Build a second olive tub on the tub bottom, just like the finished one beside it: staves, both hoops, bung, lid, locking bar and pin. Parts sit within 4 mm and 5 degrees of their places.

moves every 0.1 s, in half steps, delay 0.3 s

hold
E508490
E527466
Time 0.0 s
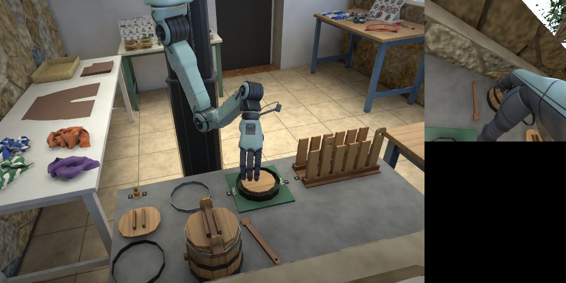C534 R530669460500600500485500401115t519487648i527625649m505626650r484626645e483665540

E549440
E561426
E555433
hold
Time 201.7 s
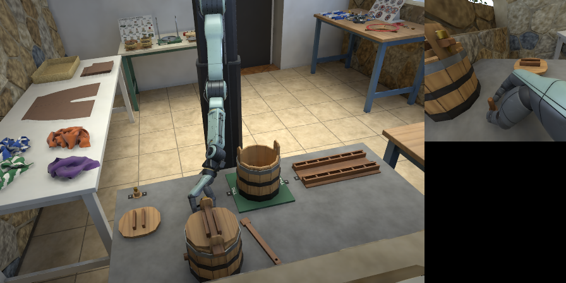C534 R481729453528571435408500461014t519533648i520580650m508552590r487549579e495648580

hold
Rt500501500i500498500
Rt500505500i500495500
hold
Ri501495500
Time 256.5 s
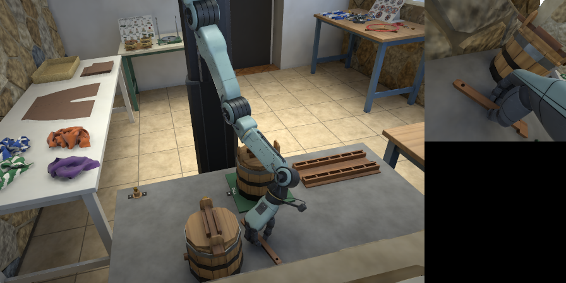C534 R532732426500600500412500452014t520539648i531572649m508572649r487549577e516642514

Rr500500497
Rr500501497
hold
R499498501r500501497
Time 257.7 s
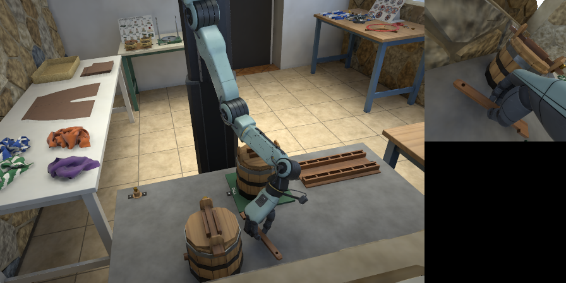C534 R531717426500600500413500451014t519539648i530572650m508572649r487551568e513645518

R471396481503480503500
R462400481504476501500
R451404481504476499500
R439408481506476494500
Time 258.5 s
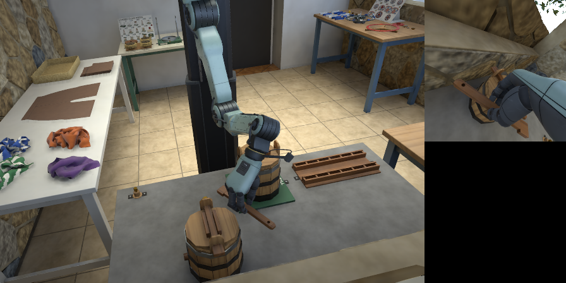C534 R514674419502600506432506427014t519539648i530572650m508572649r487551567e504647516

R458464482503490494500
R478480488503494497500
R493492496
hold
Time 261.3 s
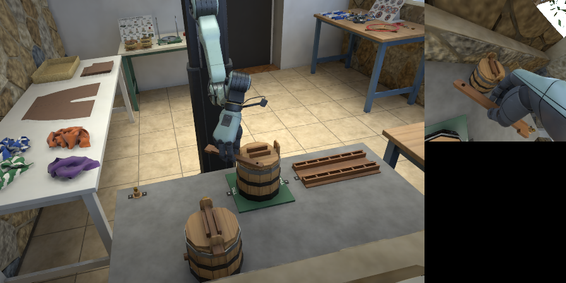C534 R509663465507599510449512415014t519539648i530572650m508572649r487551567e500643560

R451586489494488502500
R447592487494488502500
R447596487491488502500
R449596486491486502500
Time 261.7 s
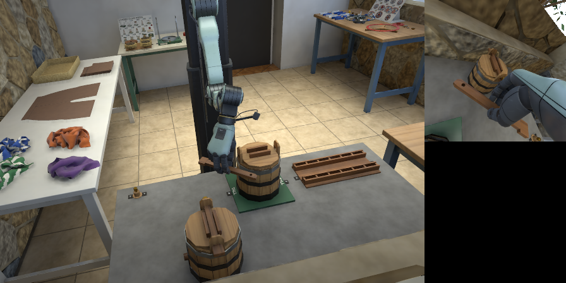C534 R501678462505600508455509411014t519539648i530572650m508572649r487551567e495648566

R450598487493486504500
R454598489493488504500
R464598491491490502500
R474596493493492501500
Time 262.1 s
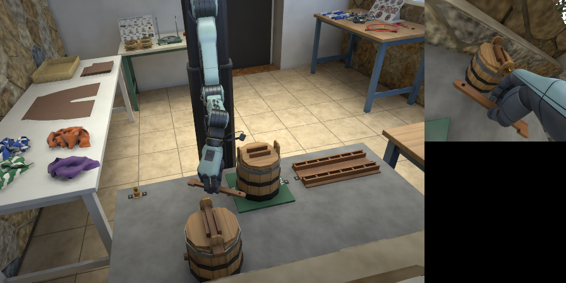C534 R488702458502600504465504406014t519539648i530572650m508572649r487551567e490650571

R485588497496494501500
R490574498496496501500
R496556498
R500540500
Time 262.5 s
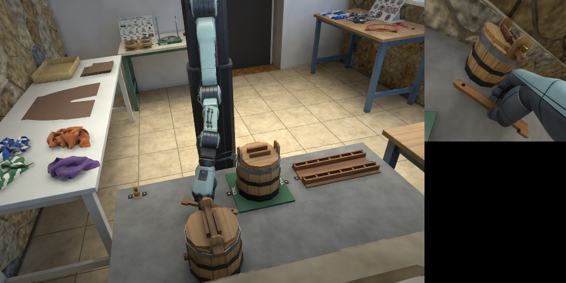C534 R483721457501600501470502405014t519539648i530572650m508572649r487551567e487651571

R503524500
R501514502
hold
R500500500
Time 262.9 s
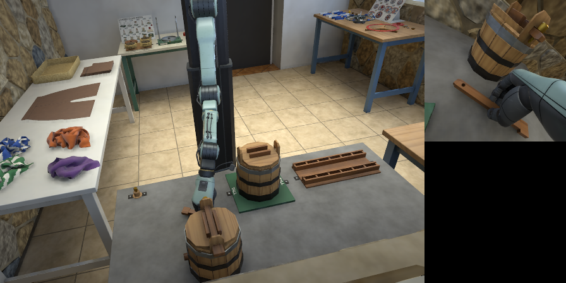C534 R483731457501600500471500404014t519539648i530572650m508572649r487551567e487650570

hold
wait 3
R500498500
hold
hold
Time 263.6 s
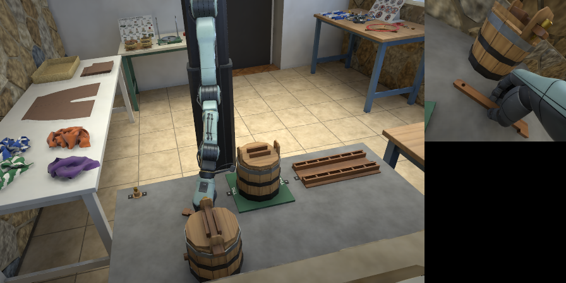C534 R483731457501600500471500404014t519539648i530572650m508572649r487551567e487650570

hold
Rt501515495i499492497m499493497
Rt500499500i500499500m500499500
Ri500501500m500501500
hold
Rt500501500i500501500m500501500
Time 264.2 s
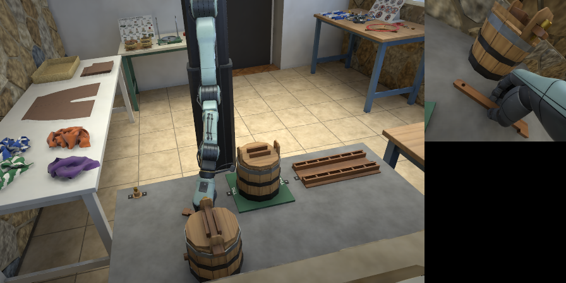C534 R483731457501600500471500404015t519538648i530572650m508572649r487551567e487650570

Rt500500499i500501500m500501500
Rt500496500i500506500m500505500r500500501
Rt500492500i500509500m500509500r500498506
Rt500492500i500509500m500509500r500497508
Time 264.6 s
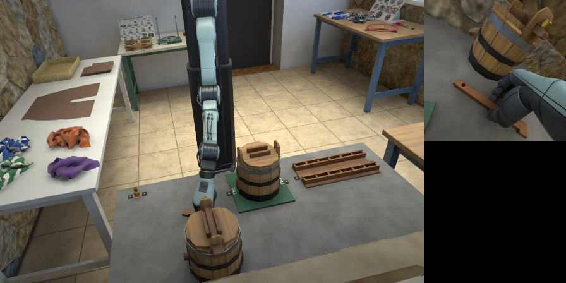C534 R483731457501600500471500404019t519536648i530574650m508574650r487551567e487650570

Rt500496500r500497508
Ri501502500r500499506
Rr500500504
hold
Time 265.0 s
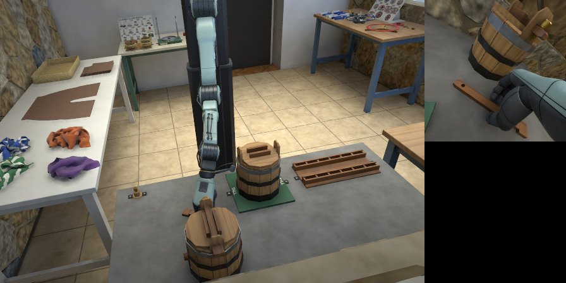C534 R483731457501600500471500404036t519528648i530583650m508583650r487548575e487650570

hold
R500492500t500497500i500503500m500503500r500500501
R500482500t500494500i500506500m500506500
R498468501
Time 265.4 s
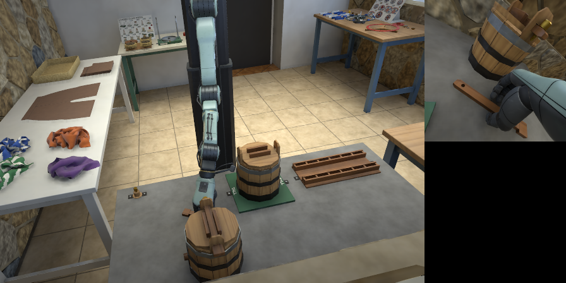C534 R483731457501600500471500404036t519528648i531584650m508584650r487548579e487650570

R494460502
R483466504500498500500
R468478509
R446496514501498502500
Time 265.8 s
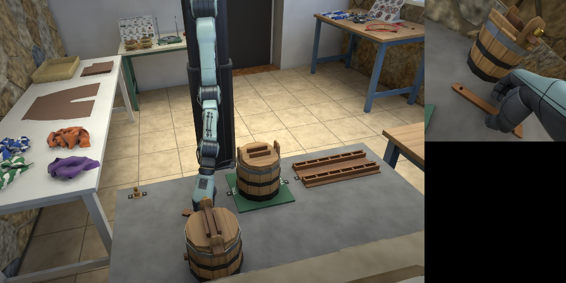C534 R482724457501600499471500404048t519523648i531590650m508590650r487548580e487651572

R429508521
R421512524
R426510523500502500500
R445506518500504500500
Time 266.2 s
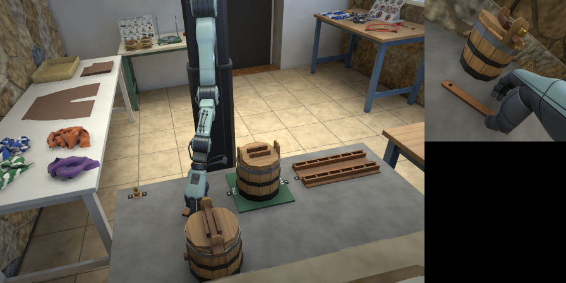C534 R471723460500600500473500404048t519523648i531590650m508590650r487548580e483652575

R466502513
R484502506
R494502502
R498500501
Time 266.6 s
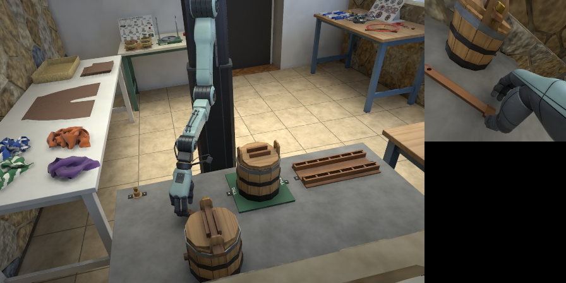C534 R459724464501600500471500404048t519523648i531590650m508590650r487548580e480653578

hold
hold
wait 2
R500506500
R500516500500502500500
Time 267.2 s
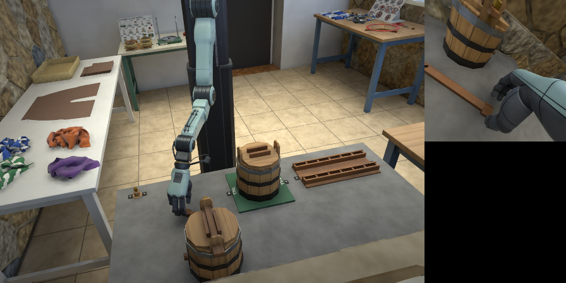C534 R458724465500600500471500404048t519523648i531590650m508590650r487548580e479653578

R500526503
R500532503
R500528503
R500518500
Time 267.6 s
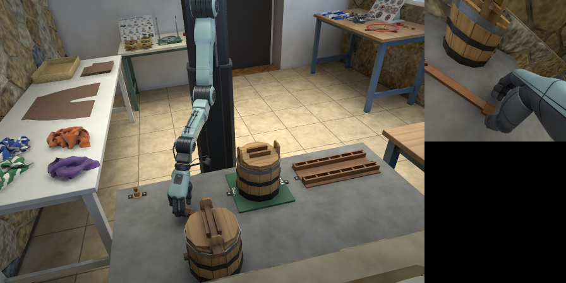C534 R458729465500600500470500405048t519523648i531590650m508590650r487548580e479653577

R500510500
hold
Rt501500500
hold
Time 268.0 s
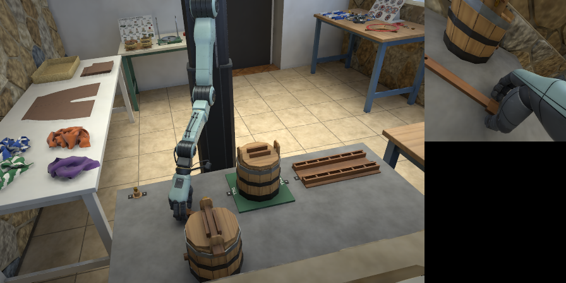C534 R458732465500600500470500405048t519522648i531589650m508590650r487548580e479652576

Rt501502500i500498500m500498500
Rt501505500i500495500m500495500
hold
Ri500495500m500495500
Rt500504500i500495500m500495500
Rt500504500i500495500m500495500
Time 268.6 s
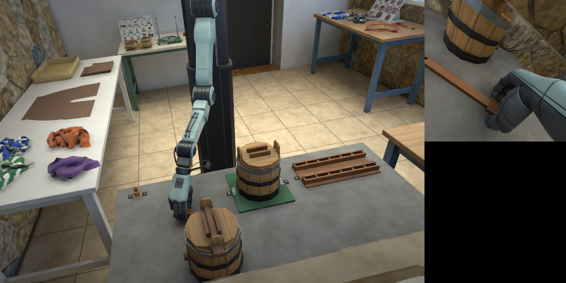C534 R458732465500600500470500405042t519524648i531586650m508586650r487548580e479652576

Rt500504500i500494500m500495500
Rt500505500i500494500m500495500
Rt500505500i500494500m500495500
Rt500501500i500494500m500500499
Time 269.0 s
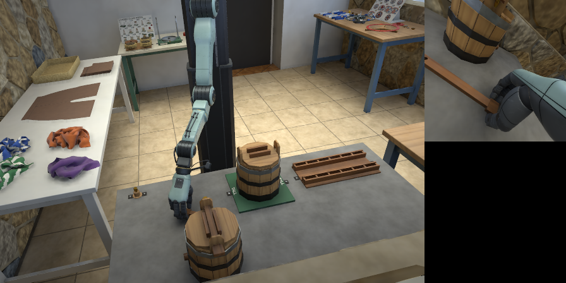C534 R458732465500600500470500405035t519526649i531581650m508580650r487548580e479652576

Rt501507499i499496499m500497499
Rt502520495i498492497m500492497r500500497
Rt503531491i498487495m499487495r500500496
Rt503534489i498485494m499486494
Ri498484495m499485494r500500496
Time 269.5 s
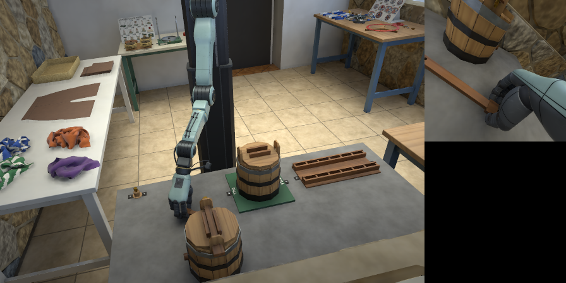C534 R458732465500600500470500405029t519528649i531577650m508576649r487548578e479652576

hold
Rt503532490r500500497
Rr500501497
hold
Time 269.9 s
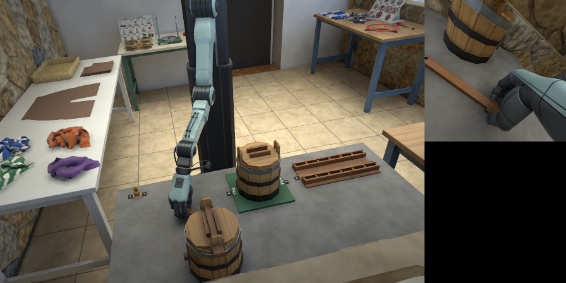C534 R458732465500600500470500405028t519529648i531576650m508576649r487548573e479652576

Rr500501497
R500496500
R500486500r500501497
R500468500
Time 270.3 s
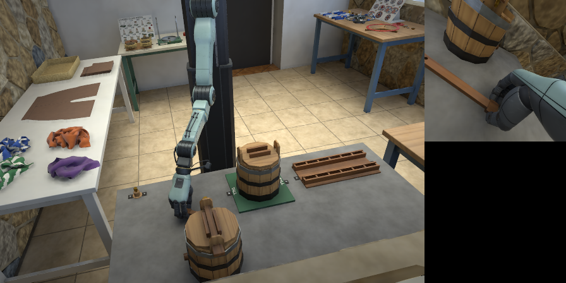C534 R458732465500600500470500405028t519529649i531576650m508576649r487550570e479652576

R500452503
R498434504500494500500r500501499
R497420505500486500500
R497410513502474499500
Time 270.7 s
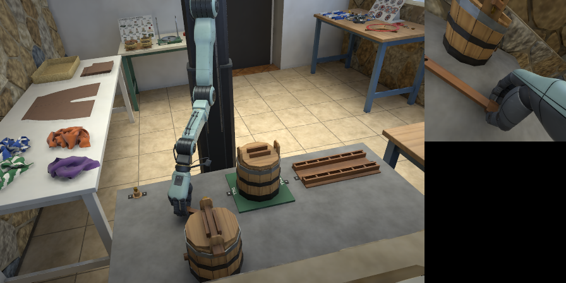C534 R458725465500600500470500405028t519529649i531576650m508576649r487550568e480653578

R495406522503464500500
R497404534503458500500
R502408543502458499500
R506414547500462497500
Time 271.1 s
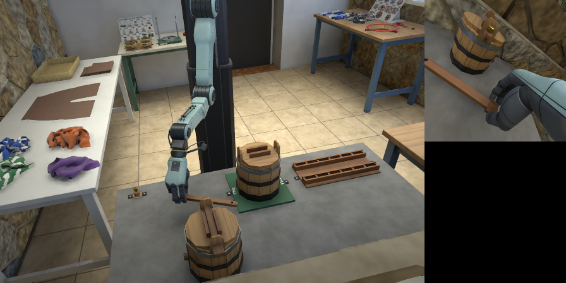C534 R457706468499600500488500401028t519529649i531576650m508576649r487551567e478654582

R509426548500470497500
R507448536503480497500
R504470520503488497500
R502484509502494499500
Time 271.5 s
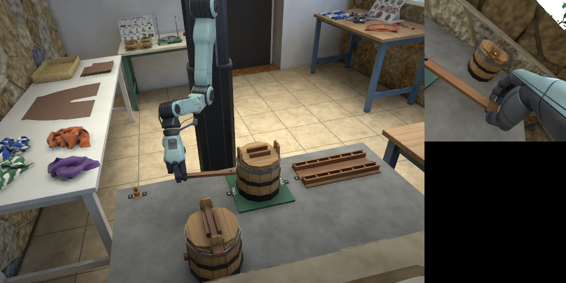C534 R458685479499600499518499402028t519529649i531576650m508576649r487551567e477655585

R501492504
hold
hold
hold
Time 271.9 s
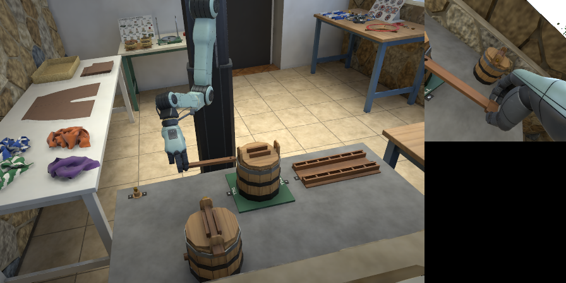C534 R459682481500600499522499402028t519529649i531576650m508576649r487551567e476655585

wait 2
R502500499502498499500
R504498499500498497500
R510496499500498497500
R514496501502498496500
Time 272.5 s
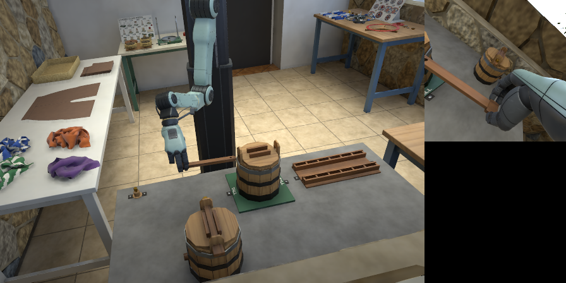C534 R459682481500600500522500403028t519529649i531576650m508576649r487551567e476655585

R517496501
R521498503502498499500
R528500505
R535500507
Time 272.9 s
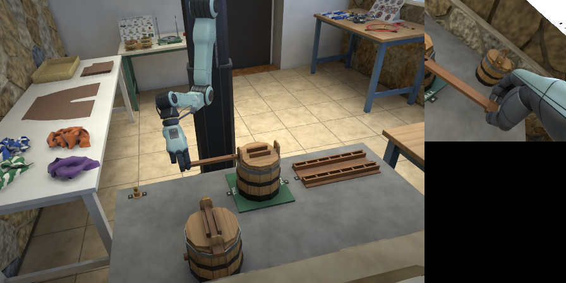C534 R462682481502600501523500403028t519529649i531576650m508576649r487551567e476655585

R543498511
R549498511
R554500512
R558500514500500497500
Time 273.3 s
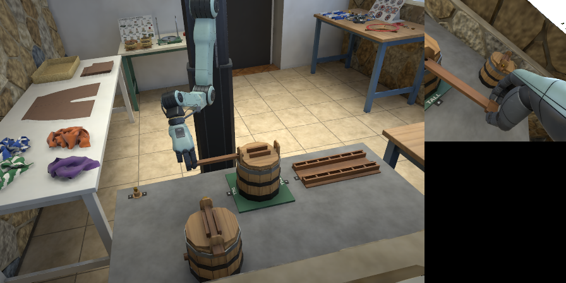C534 R471681483502600501524501403028t519529649i531576650m508576649r487551567e479656587

R558502514
R558500514
R558498514
R556500513
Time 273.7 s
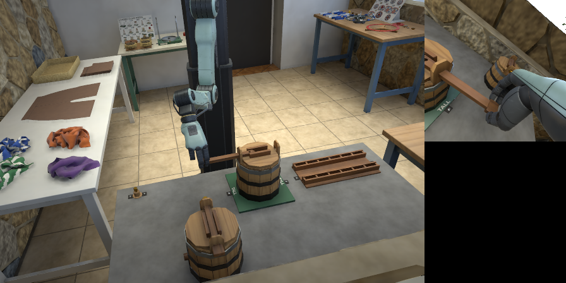C534 R484682486503600501524500403028t519529649i531576650m508576649r487551567e483657591

R550500510
R545500510
R539500509
R536500509
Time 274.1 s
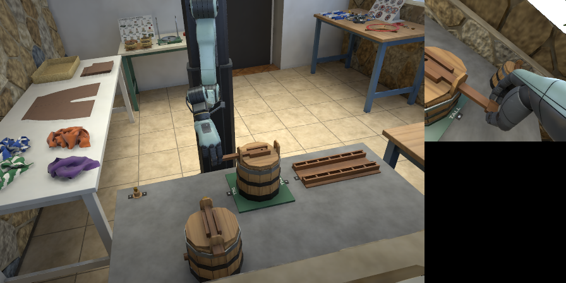C534 R495681489503600501524500403028t519529649i531576650m508576649r487551567e486658595

R535498507
R532498507t502532490
R531500508
R531502508
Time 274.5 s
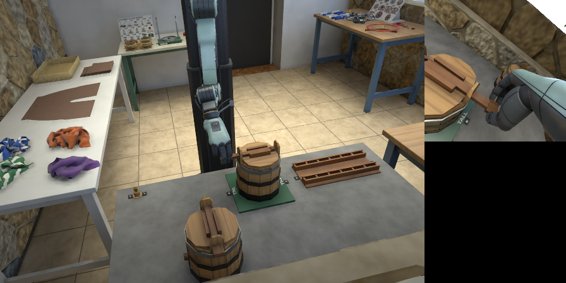C534 R504681491503600501524500403028t519529649i531576650m508576649r487551567e487658597

R526500507
R522500505
R517500504
R511500504
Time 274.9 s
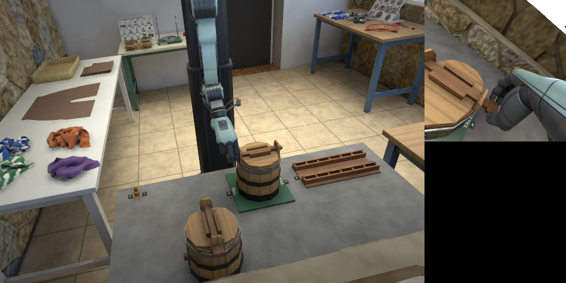C534 R510682492503600501524500403028t519529649i531576650m508576649r487551567e488659598

R506498500
hold
hold
hold
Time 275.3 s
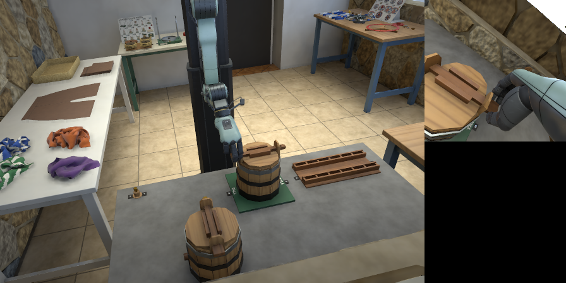C534 R512682493503600501524500403028t519529648i531576650m508576649r487551567e489659598

R500500500500500500500t501517496i499492498m500492497
Rt501500500i501500500m500499500
R501500502t500499500i500501500m500501500
hold
Rt500501500i500501500m500501500
Rt500500499i500501500m500501500
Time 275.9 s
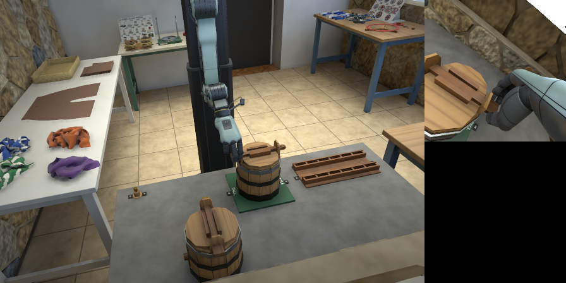C534 R512682493503600501524500403030t519527649i531577650m508577650r487551567e489659598

Rt500496500i500506500m500506500r500500501
Rt500494500i500512500m500510500r500498506
Rt500496500i500512499
Rt500499500i500506499m500504500r500499506
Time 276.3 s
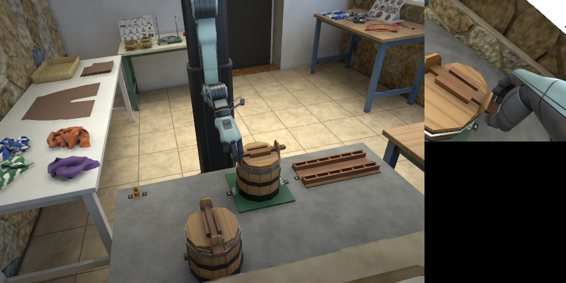C534 R512682493503600501524500403038t519525649i531581650m508581650r487551568e489659598

Rt500502500i500499500r500499507
Rt500503500r500499506
hold
Rt500501500
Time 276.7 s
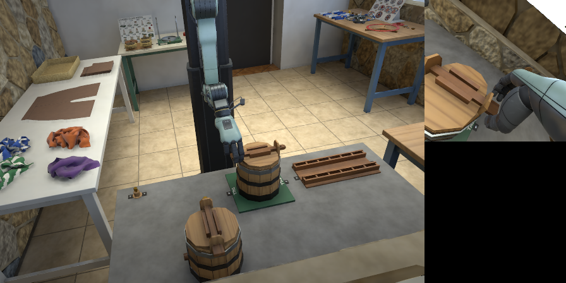C534 R512682493503600501524500403046t519523649i531589650m508588650r487549577e489659598

Rr500500501
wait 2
R496494498
R490488498
R481472495
R471456493
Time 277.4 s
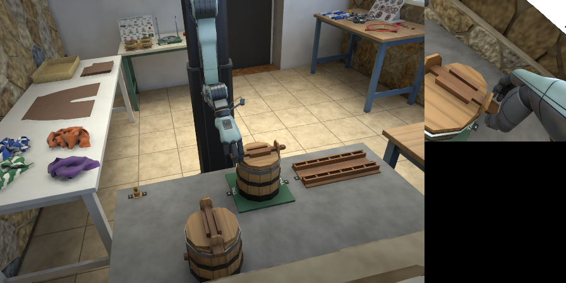C534 R512681493503600501524500403044t519524649i531588650m508588650r487548580e489659598

R468444493
R469438492
R476450494
R483466496
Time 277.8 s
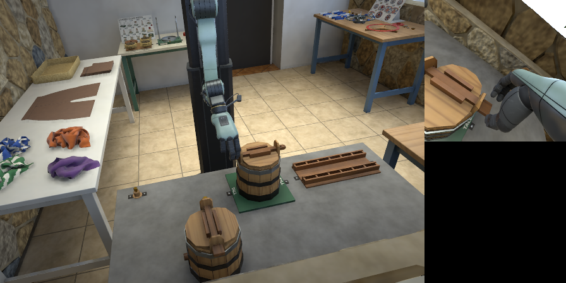C534 R507674492503600501524500403044t519524649i531588650m508588650r487548580e488658593

R493484498
hold
hold
hold
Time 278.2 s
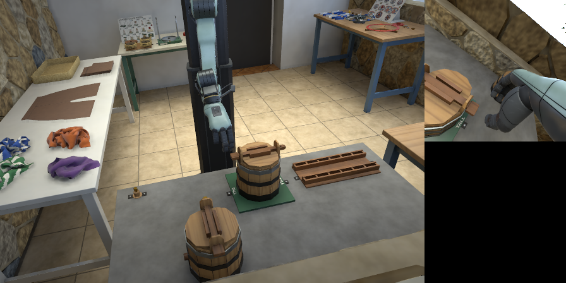C534 R503664490503600501524500403044t519524649i531588650m508588650r487548580e487657588

Rt500496501i499506501m500495498
Rt500485502i496518502m498480485
Rt501476502i493528501m499467461
Rt500469498i493529497m500473451
Rt500477497i493518496m502487460
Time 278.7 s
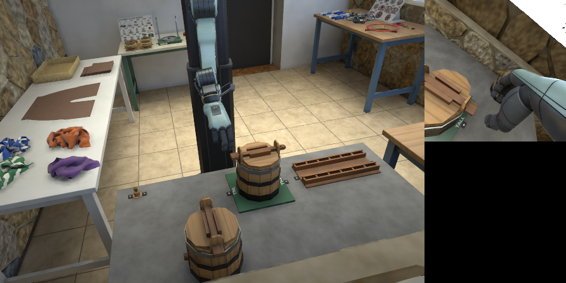C534 R503664490503600501524500403053t519515650i528601652m507573640r487548580e487657588

Rm501497483
Ri497503499m500499493
Rm500500496
hold
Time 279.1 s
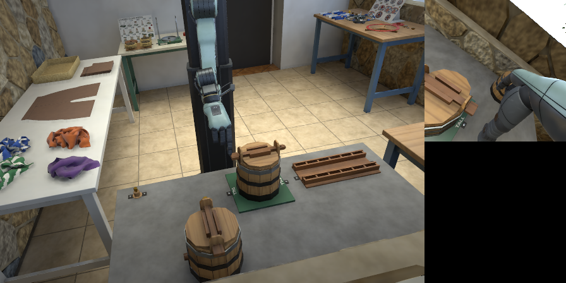C534 R503664490503600501524500403081t519488648i521624649m508552593r487548580e487657588

R497500500t500507502i500498501
R486508502500500503500t500510501i500495501
R469518503t500513501i500492501
R444530505498500504500t500512500i500491501
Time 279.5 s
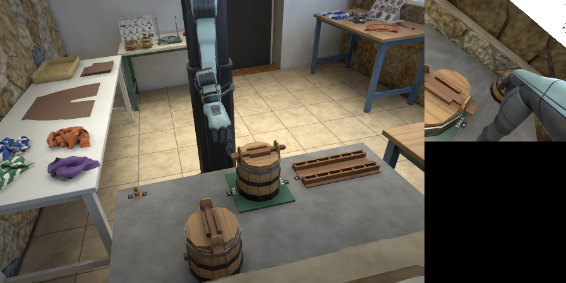C534 R502664490503600501524500403078t519491648i520624649m508552590r487548580e487657588

R423540505498500507500t500511500i500491500
R409548506498498507500t500510500i500490500
R403550509499498508500t500511500i500490500
R403550509498500510500t500511500i500490500
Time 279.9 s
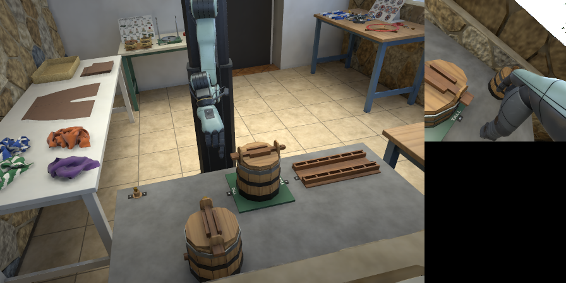C534 R490671491499600500524500403059t519505649i520613650m508552590r487548580e485658592

R403550509498500510500t500510500i500489500
R401548507498500510500t500509500i500489500
R400548506496500511500t500508500i500489500
R402548504498500510500t500509500i500489500
